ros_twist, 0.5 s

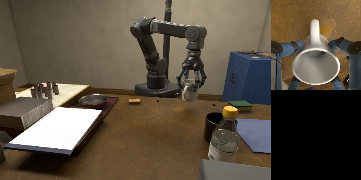R 453 -138 126, 0 0 -100, -89 45 0, 71, tips 0 -44 146, 44 0 146, -1 43 146, -43 0 146. Camera 979 -807 404, -79 51 -34, 55 84 -1

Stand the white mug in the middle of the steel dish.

twist: {linear: {x: -0.126, y: -0.163, z: 0.044}, angular: {x: 0.00, y: 0.00, z: 0.00}}
gripper: {position: 0.057}
thumb: {thumb_x: 0.000, thumb_y: -0.002, thumb_z: 0.001}
index: {index_x: 0.002, index_y: 0.000, index_z: 0.001}
middle: {middle_x: 0.000, middle_y: 0.004, middle_z: 0.002}
ring: {ring_x: -0.004, ring_y: 0.000, ring_z: 0.002}
